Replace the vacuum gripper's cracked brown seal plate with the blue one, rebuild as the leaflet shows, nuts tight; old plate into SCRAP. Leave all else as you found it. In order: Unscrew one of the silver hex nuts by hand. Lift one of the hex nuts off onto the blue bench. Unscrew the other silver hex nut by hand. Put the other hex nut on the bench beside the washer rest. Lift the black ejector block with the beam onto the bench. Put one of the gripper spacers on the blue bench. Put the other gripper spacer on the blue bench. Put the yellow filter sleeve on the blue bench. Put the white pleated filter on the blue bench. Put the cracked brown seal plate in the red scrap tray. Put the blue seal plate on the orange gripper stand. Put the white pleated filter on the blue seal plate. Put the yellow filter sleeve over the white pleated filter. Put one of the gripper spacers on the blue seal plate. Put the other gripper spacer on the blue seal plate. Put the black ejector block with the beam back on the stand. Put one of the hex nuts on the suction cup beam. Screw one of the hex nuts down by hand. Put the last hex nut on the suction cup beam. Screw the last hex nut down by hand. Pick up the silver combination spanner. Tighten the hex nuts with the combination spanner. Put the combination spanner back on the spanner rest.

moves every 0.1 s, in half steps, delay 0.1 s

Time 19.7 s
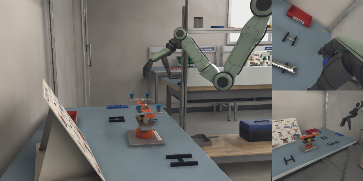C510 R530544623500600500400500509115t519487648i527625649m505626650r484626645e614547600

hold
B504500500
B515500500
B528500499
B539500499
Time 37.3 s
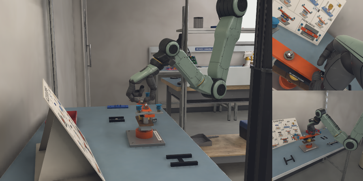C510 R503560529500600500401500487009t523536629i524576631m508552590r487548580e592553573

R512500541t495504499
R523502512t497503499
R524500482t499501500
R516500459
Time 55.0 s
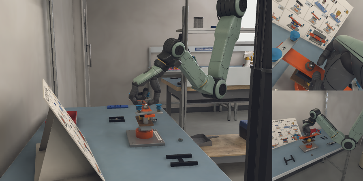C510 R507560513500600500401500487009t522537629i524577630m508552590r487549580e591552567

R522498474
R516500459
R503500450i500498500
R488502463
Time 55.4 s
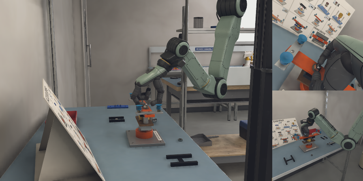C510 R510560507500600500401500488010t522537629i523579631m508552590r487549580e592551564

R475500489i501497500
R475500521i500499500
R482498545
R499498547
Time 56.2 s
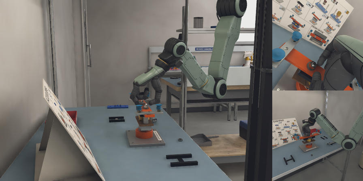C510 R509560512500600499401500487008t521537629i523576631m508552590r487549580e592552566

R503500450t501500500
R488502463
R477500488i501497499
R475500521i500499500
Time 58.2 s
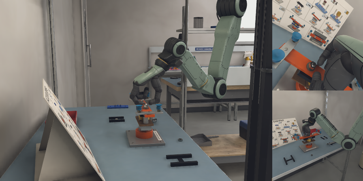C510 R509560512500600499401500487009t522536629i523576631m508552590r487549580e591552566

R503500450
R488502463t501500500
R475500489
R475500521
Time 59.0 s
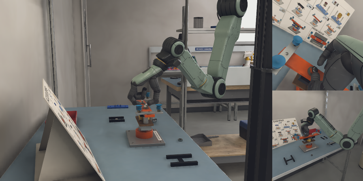C510 R506560511500600500401500487010t523535629i523576631m508552590r487549580e589551564

R526500481t499501500
R516500459
R503500450t501500500
R488502463
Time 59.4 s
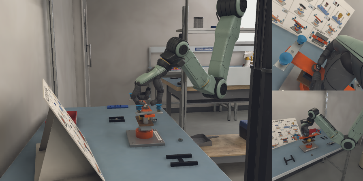C510 R510559507500600500401500488010t522537629i523579632m508552590r487549580e591551564

R475500489
R475500521
R483498542
R499498547
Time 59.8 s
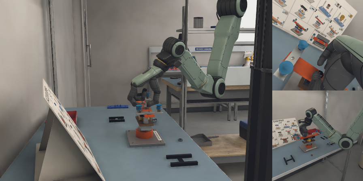C510 R506560506500600500401500487010t526535629i523576631m508552590r487549580e588550562

R512500541t495503499
R521502513t497503499
R524500482t499501500
R517500458
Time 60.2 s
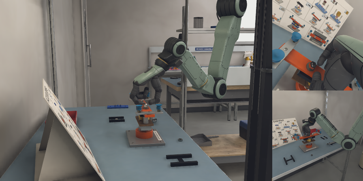C510 R509560512500600499401500487008t521537629i523576631m508552590r487549580e591552566

R503500450t501500500
R488502463
R475500489
R475500521
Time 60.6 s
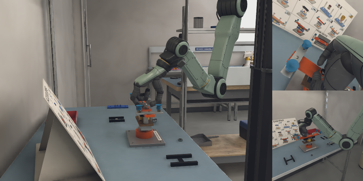C510 R508560503500600500401500488008t522537629i523576631m508552590r487549580e590550562

R483498542t500498500i500502500
R499498547t499497500i500503500
R509500543t495500499
R509502525
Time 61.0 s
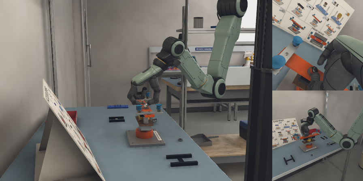C510 R506559511500600500401500487012t523534629i523578631m508552590r487549580e589551564

hold
R502500499
Rt501500500
R500500500
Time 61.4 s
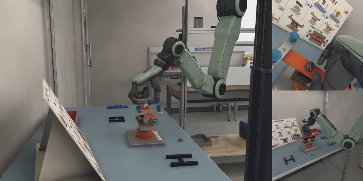C510 R507559513500600500401500487013t522533629i523579631m508552590r487549580e591551566

R500502496500498500500
R501502490500494500500
R502502483500492500500
R502502480500492500500t500502500i500498500
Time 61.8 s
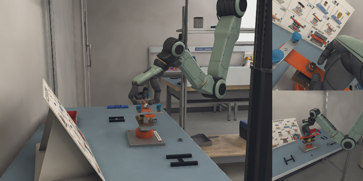C510 R507560512500600500401500485013t522533629i523579631m508552590r487549580e591551566

R503502482500492500500t500505500i500495500
R502502487500494500500
R500502493i501494500
Ri501494500
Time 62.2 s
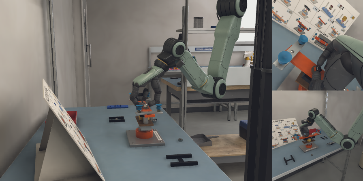C510 R508560508500600500402500480007t522538629i524575631m508552590r487549580e590551565

Rt500501500i501494500
Rt500502499i500500499
Rt500499499i500498498
Rt500502498i500495497m500500497r500500497
R500498500500496500500t500505497i501492496m500500496r500500496
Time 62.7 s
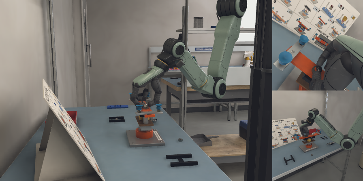C510 R508560508500600500402500480005t522538628i524572631m508552590r487549580e590551565

R500498500500480500500i502492496
R500498500500462500500t501506498i502492497m500500496r500500497
R500498500500454500500m500500496r500500497
R500498500498452501500i501492497m500500496r500500497
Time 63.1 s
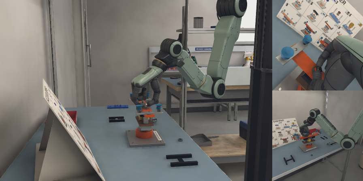C510 R507560508500600501408501461003t522539628i525570631m508553584r487549575e590551566

R502498499498454501500m500500496r500500497
R502500499500454500500m500500496r500501497
R500500500500452500500
R500498500499456498500m500500497r500501497
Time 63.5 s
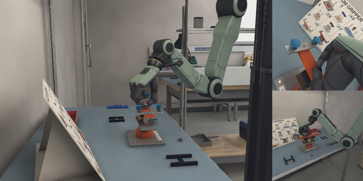C510 R507560507500600501428500431003t522539628i525570631m508553579r487549571e587551569

R500490500499474498500
R500484500m500501498r500501497
R500480500
R500482500
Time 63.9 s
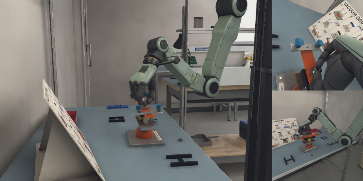C510 R507558507500600500440500420003t522539628i525569631m508553576r487550568e583550569

R500488500
hold
hold
hold
R502492499
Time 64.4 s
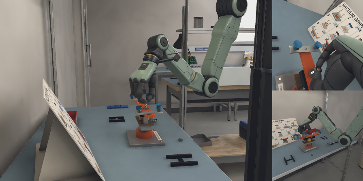C510 R507556507500600500440500420003t522539628i525569631m508554576r487551567e582549568

R503480498500502500500
R509470492500508500500
R519464485500514500500
R532474475500524500500
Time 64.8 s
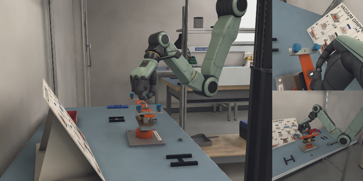C510 R508552507500600500438500422003t522539628i525569631m508554576r487551567e581549567

R543486466500532500500
R550496462500534500500
R550500462500536500500
R548502463500536500500
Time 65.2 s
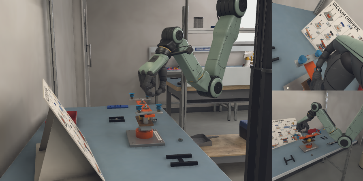C510 R517548500500600500422500437003t522539628i525569631m508554576r487551567e586549563

R547504461500536500500
R547510461502536499500
R550516462502534499500
R548532463501534502500
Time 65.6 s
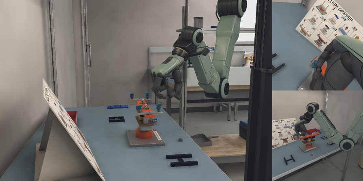C510 R528550492500600500408500462003t522539628i525569631m508554576r487551567e593550558

R545550465500532500500
R535574473500524500500
R522592483500516500500
R509602492500508500500
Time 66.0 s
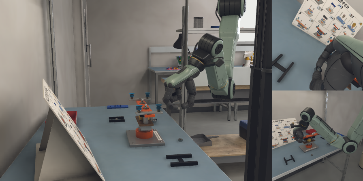C510 R537560484500600500401500484003t522539628i525569631m508554576r487551567e600551557

R502602499
R501600502
R501594502
R500578500
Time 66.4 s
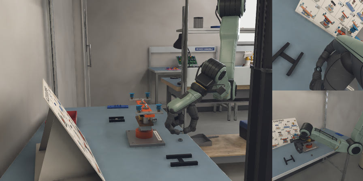C510 R538583483500600501401500488004t522539628i525569631m508554576r487551567e604553564

R500556500t501505498i501495497r500501500
R498538501t500502499i500498499
R498524501t500499500i500501500r500499500
Rr500499500
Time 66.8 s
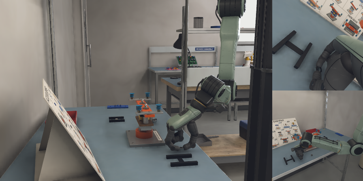C510 R538597483500600501401500488004t522538628i525570631m508554576r487551567e606554567

Rt500499500i500501500
Ri500501500
R500502500t500497500i499503500
Rt500493501i499510500m500499504r500499504
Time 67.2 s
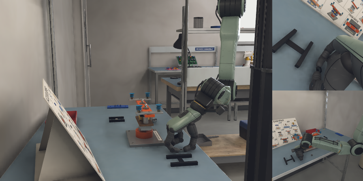C510 R538598483500600500401500487006t522537628i525571631m508554576r487550567e606554567

Rt500493501i498512500m500499508r500499506
Rt500497500i498511500m500498509r500499506
R500498500m500500507r500499507
R500490500i500502500m500500506r500499507
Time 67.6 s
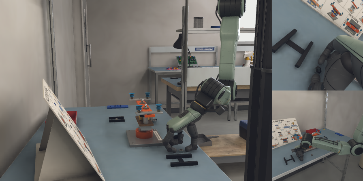C510 R538598483500600500401500487017t522530629i523582630m508552583r487549573e606554568

R500474500t500503499i500496500m500501503r500500504
R500450500t500506498i501492498m500500498r500501498
R500428500t500501500i500500501m500500501r500500501
R500410500t500500501i500500501
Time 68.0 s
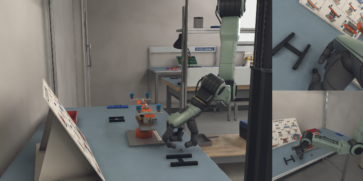C510 R538592483500600500401500487014t522533628i523580630m508552588r487549578e605554567

R500400500t500498501i500499501m500500502r500500502
R499406498t500498500i500499500m500500501r500500501
R500420500t500501500i500498500
R500444500t500501500i500501500
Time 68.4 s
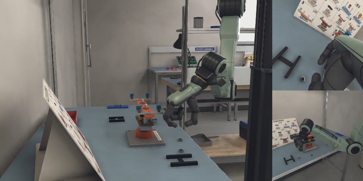C510 R538572483499600500401499487014t522533629i523579630m508552589r487549579e603552561

R500466500t500501500
R500484500
Rt500499500
hold
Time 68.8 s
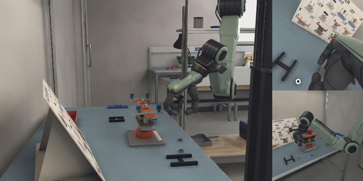C510 R539563483500600500401500487013t522534628i523580630m508552590r487548580e601551557

hold
Rt500499502i500501503m500500501
Rt501492510i499510512m499502513
Rt501481518i501527519m498516539
Rt500467518i505538515m499551555
Rt498464509i505530506m501567544
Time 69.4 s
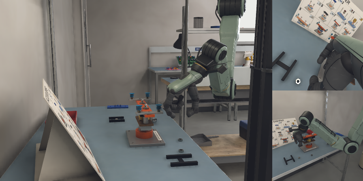C510 R539563483500600500401500487030t523524639i522593644m507554607r487548580e601551557

Rt498475501i506513500m502555519
Rt498488498i504505499m502530502
Rt498495499i503503499m501516498
hold
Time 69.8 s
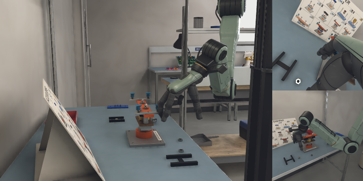C510 R539563483500600500401500487114t521489648i529622650m508622650r487548580e601551557

hold
R500490500
R500478500t500507502i500499500m499496501
R498460501t500510502i500496500m499490501
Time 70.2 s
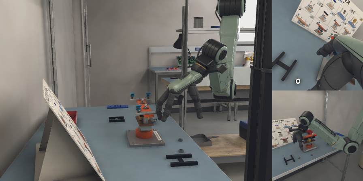C510 R539562483500600500401500487115t519487647i530622650m509631649r487548580e600551556

R496448505t500513501i500494499m499487500
R487442514t500512500i501494498m500487500
R476444526t500509499m500489500
R460460544t500509499i500495499m500490500
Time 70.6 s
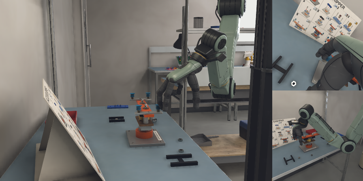C510 R537552484500600500401500487095t520501649i530613651m509617649r487548580e597549552

R447478560t500507500i500493500m498491500
R436492581t500507500i500491500m494495500
R422502605t500506501m491496501
R404506629t500504500i497497500m488499501
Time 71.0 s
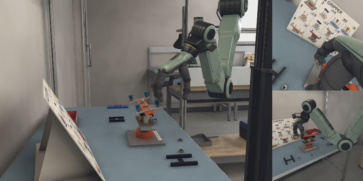C510 R531546489501600499402500479070t520511648i534601650m520599649r487548580e593548553

R494496522497502499500i499500500m489502501 B500500499
Rt500499500i500502500m489504501
R494498534t500498500i500503500m494506501
Rt500498500i499503500m495507501
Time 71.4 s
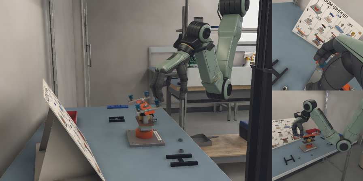C510 R530545488502600496404501471062t520514649i533597650m514594649r487548580e593549556

Ri499502500m491505500
R489506504i499501500m493502500
R494510478m498500500
Ri499500500
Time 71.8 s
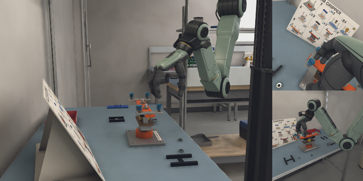C510 R529544495502600496403500476069t520513649i532600650m507601650r487548580e592549555

R507500492m501500500
Ri499500500
R498496513m501500500
hold
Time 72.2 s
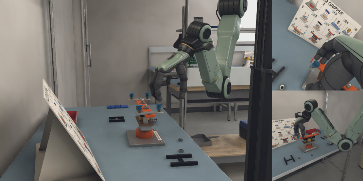C510 R530545491501600497403501477069t520512649i531600650m507601650r487548580e592549554

hold
R495502503t500501500
R489502518500502500500t500506500i500497500m500497499r500500499
R476504535500504500500t500502500i500498500m500498500r500500499
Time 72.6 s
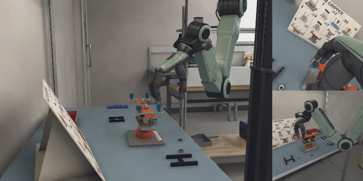C510 R529546491501600497403501476069t520512649i531600650m508601650r487548580e592549554

R464508542503506501500t500503500i500498500m500498500
R456510548503508501500t500499500r500500501
R452512553503508501500r500500501
R451512558503506501500
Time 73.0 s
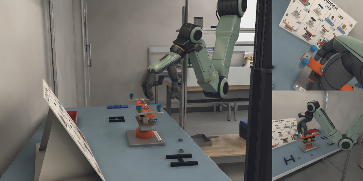C510 R521547500501600498402501481063t520516649i531598650m508598650r487548579e590549558

R452512560503506501500
R455510554501508502500
R462508543502506503500
R473506529504504502500
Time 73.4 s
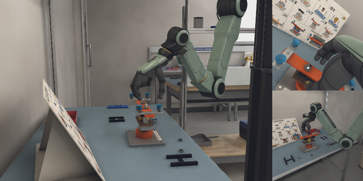C510 R511550513501600499401501486064t520515649i531598650m508598650r487548580e588550563

R485504518
R493500508
hold
R500500500
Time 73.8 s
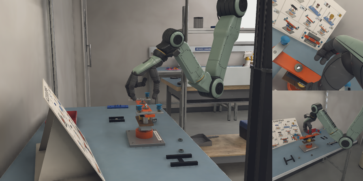C510 R507550517500600501401500487064t520515649i531598650m508598650r487548580e587550564

hold
R500502500
R500508500
R501516502
R500530504497500499500
